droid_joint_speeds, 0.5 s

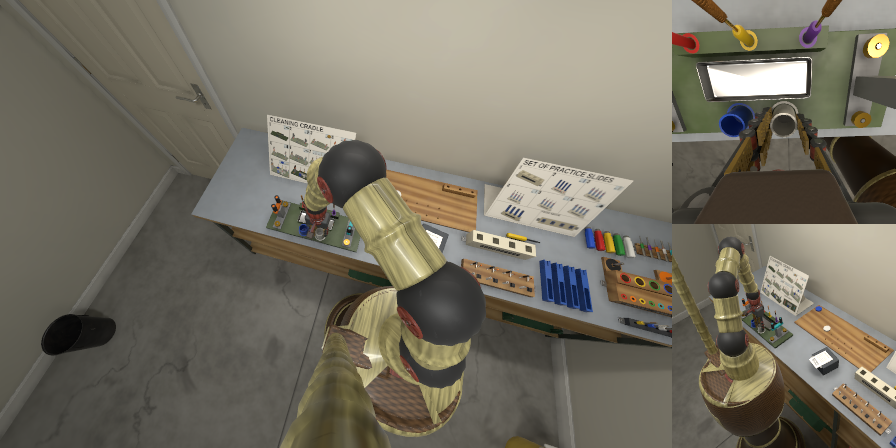R joints -50 27 45 89 2 20 46, 356 395 59, -1 1 -100, 4 -100 -1, 38. Torso joints 410. Base. Camera 31 216 1017, 37 12 -92, 31 -95 0

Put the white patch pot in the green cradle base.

[0.00, 0.02, 0.01, -0.01, -0.02, -0.03, 0.03, 0.76, 0.000, 0.000, 0.000, 0.000]
